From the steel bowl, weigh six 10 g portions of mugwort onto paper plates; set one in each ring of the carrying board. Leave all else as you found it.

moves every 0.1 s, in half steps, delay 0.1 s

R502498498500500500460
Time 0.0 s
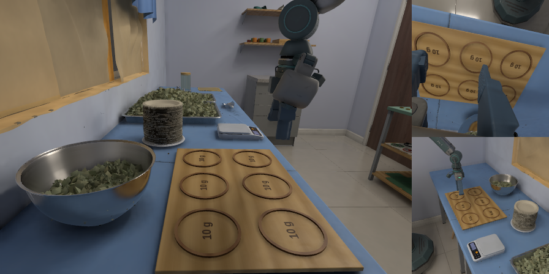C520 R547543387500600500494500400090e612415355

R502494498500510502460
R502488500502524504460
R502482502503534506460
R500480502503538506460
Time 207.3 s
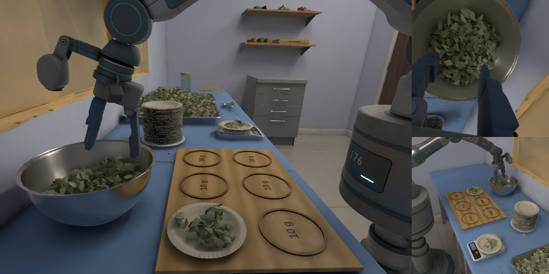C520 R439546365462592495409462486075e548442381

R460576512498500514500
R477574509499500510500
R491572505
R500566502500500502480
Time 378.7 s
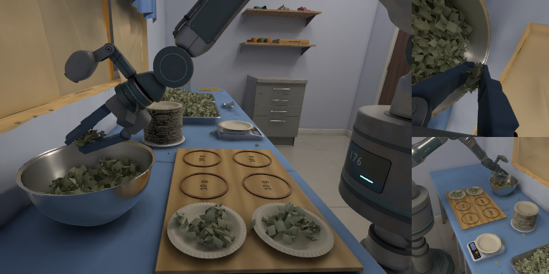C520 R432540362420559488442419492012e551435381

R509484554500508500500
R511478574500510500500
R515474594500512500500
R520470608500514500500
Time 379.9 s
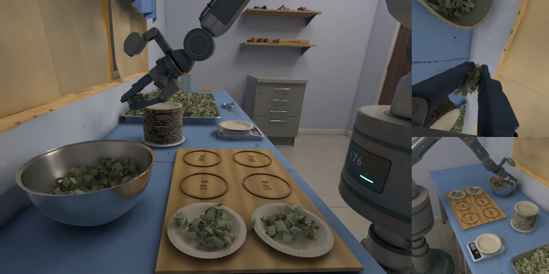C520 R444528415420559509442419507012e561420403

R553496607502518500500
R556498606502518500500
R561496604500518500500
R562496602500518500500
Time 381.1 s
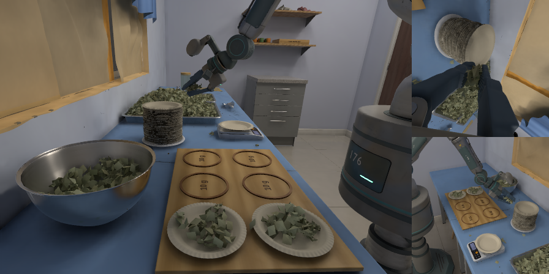C520 R482527476428559537448419528012e577412427

R587526575502520499500
R587536571502518499500
R587550565500518500500
R585558557500518500500
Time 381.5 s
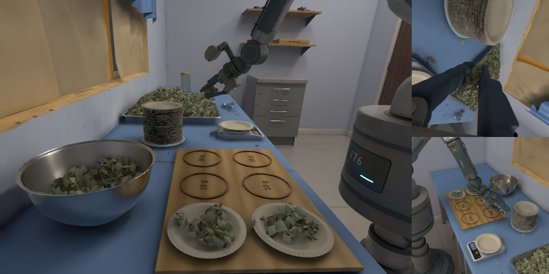C520 R499532492434559546452419534012e581412435

R583564553502518499500
R584566550502516499500
R586566548500516500500
R584564543500516500500
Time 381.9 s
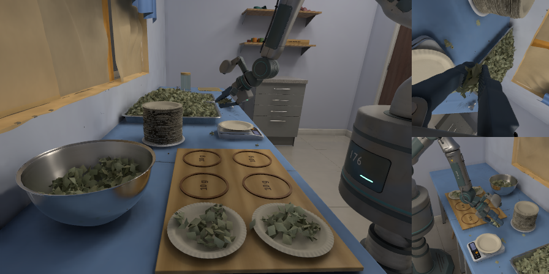C520 R515545503439559553456419539012e581419445

R568566532501514499500
R548564520500510497500
R527548507488506489500
R517526497478504480504
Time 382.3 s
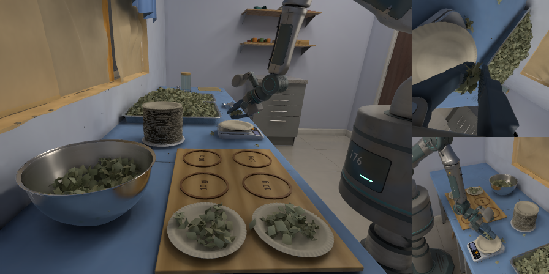C520 R528559510445559558459419543012e581429456

R512508490472502474500
R509506487470500473520
R504498496470500473500
R496492504469500472521
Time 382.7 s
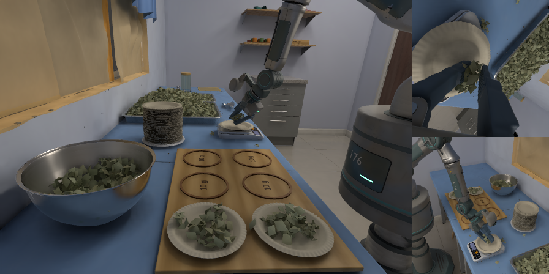C520 R531564509456576548449435556029e583426454

R487490515469500472500
R481494518472500474526
R488496513482500484500
hold
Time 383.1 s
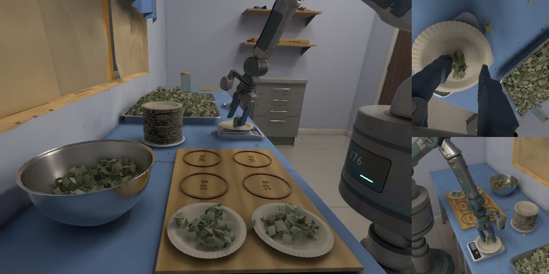C520 R528563512472591530438459567064e583425454

hold
R504496496500500500500
hold
hold
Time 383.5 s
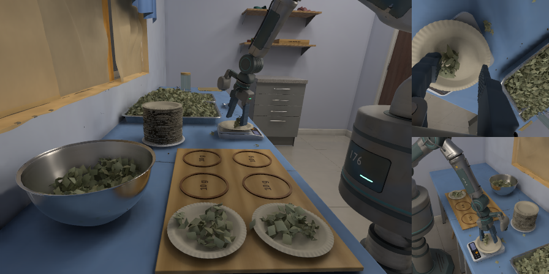C520 R528563513475593528437463568073e583426454

R501498499
hold
hold
hold
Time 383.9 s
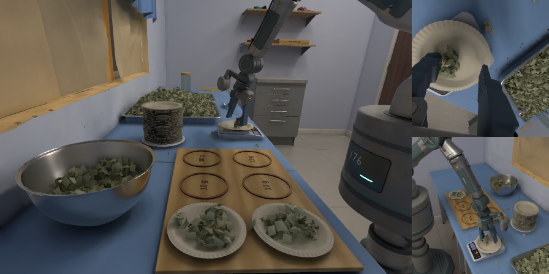C520 R528563513475593527437463568073e583426454

hold
R501496496
hold
hold
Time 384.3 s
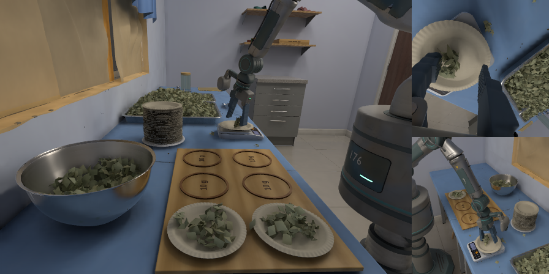C520 R528563513475593527437463568073e583426454

hold
R518484462500496500500
R533472425499494499500
R547468396499492499500
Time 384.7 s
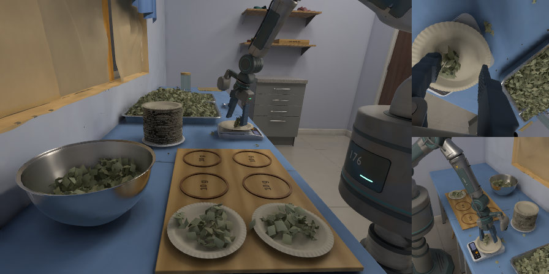C520 R529562511475593527436463568073e583425453

R550478393497492497500
R552486392497492497500
R551486401497492497500
R535490433
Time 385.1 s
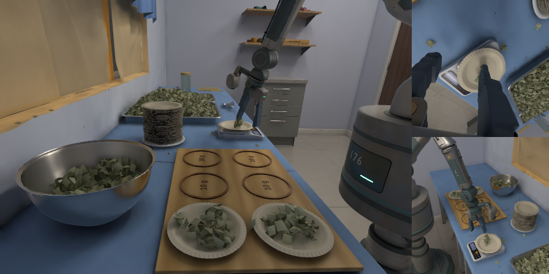C520 R538558490474593525433464565073e587413444

R515494469
hold
R500498497499500499500
hold
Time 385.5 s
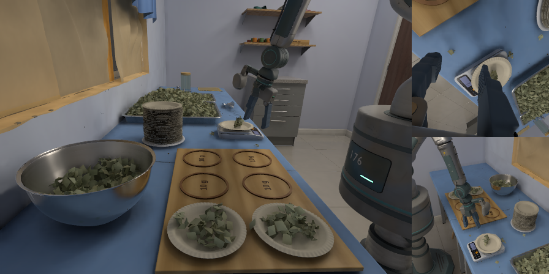C520 R543557482474594524431465563073e589410440

R501496499
hold
R479496492500496500500
R440490476500488500500
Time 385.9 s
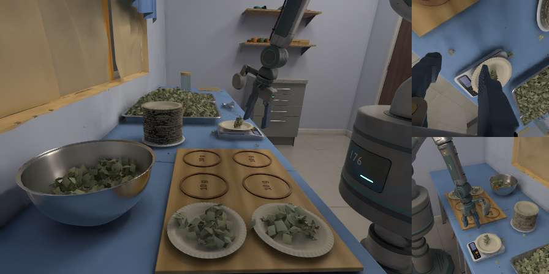C520 R542557482475594523431466563073e589410440

R407484460500480500500
R394482451500478500500
R397482445500480500500
R400484442500480500500
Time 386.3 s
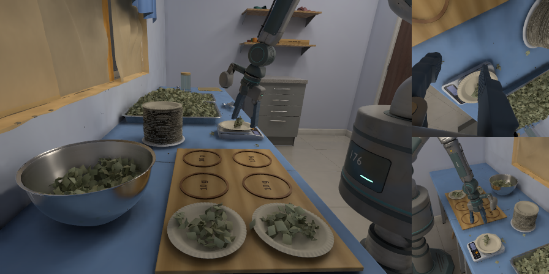C520 R527555476473594520424466555073e583411435

R404484438501480502500
R406484435499480503500
R409482429499480503500
R411484426498480501500
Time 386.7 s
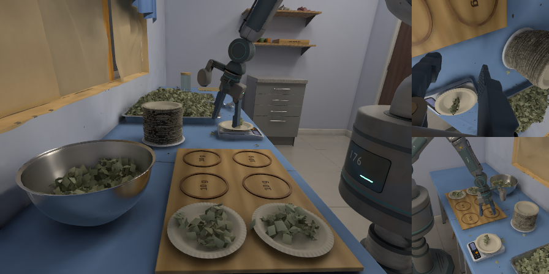C520 R507552464471594517417466545073e575414428

R414484423498480501500
R417486421499480503500
R420484419499480503500
R424484413501482502500
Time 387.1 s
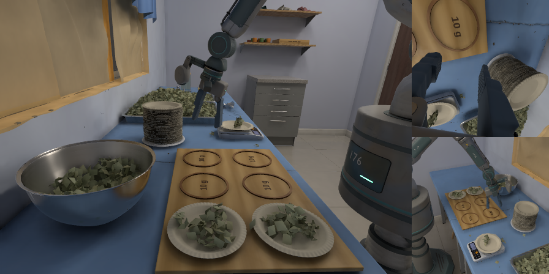C520 R490549449469594512412466533073e569417420

R425484412500482500500
R430484409500482500500
R433486407499482502500
R438486404499482502500
